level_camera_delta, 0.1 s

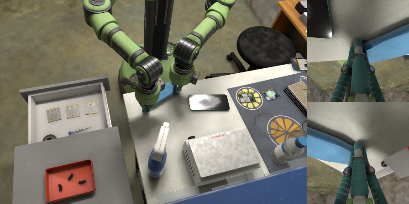R 14 776 434, -2 100 -1, 9 -1 -100, 4. L 136 776 519, 1 100 1, -82 2 -58, 7. Camera 1051, 5 86 51, 100 -5 0

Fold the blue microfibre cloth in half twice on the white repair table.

R501502495500500500515 L504503497500500500514
